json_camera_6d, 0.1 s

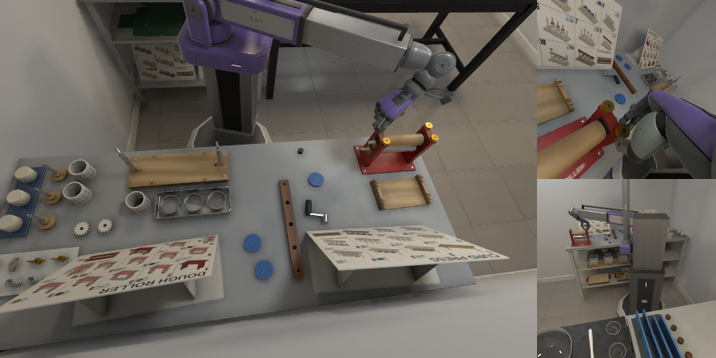R 385 -175 857, -7 44 90, -84 46 -29, 17, tips 14 29 121, 23 62 122, 6 60 122, -8 29 64, -17 31 56. Base. Camera 1705, 7 -43 -90
{"arm": {"position": [0.385, -0.175, 0.857], "rotation": [0.533, 0.776, -0.336, -0.843, 0.455, -0.285], "gripper": 0.017, "thumb": [0.014, 0.029, 0.121], "index": [0.023, 0.062, 0.122], "middle": [0.006, 0.060, 0.122], "ring": [-0.008, 0.029, 0.064], "little": [-0.017, 0.031, 0.056]}, "base": [0.000, 0.000, 0.000]}

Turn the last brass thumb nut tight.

{"arm": {"position": [0.386, -0.173, 0.855], "rotation": [0.540, 0.772, -0.334, -0.839, 0.462, -0.289], "gripper": 0.002, "thumb": [0.017, 0.038, 0.118], "index": [0.023, 0.059, 0.121], "middle": [0.006, 0.056, 0.121], "ring": [-0.008, 0.029, 0.064], "little": [-0.017, 0.031, 0.058]}, "base": [0.000, 0.000, 0.000]}
